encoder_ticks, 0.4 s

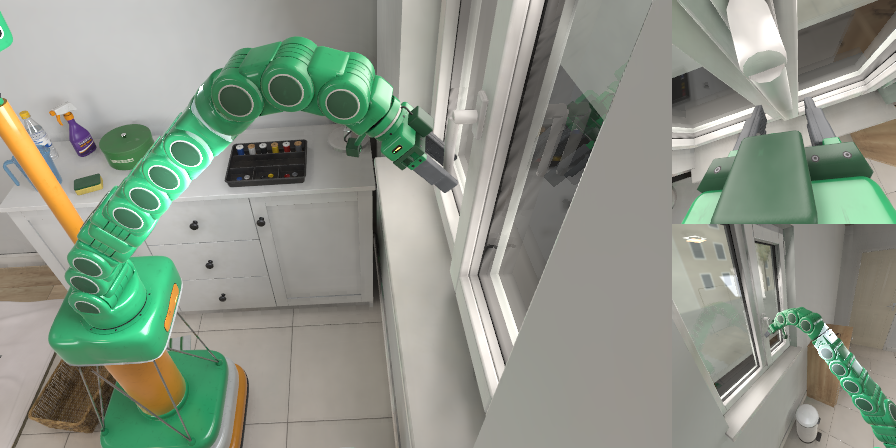R joints 10 15 1 1 0 28 -2, 871 -170 1416, 73 -13 -67, -18 -98 0, 56. Camera 707 -768 1906, -3 71 -71, 100 -2 -6
2163,2218,2060,2054,2048,2372,2023,56

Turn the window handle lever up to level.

2163,2218,2060,2054,2048,2372,2023,0
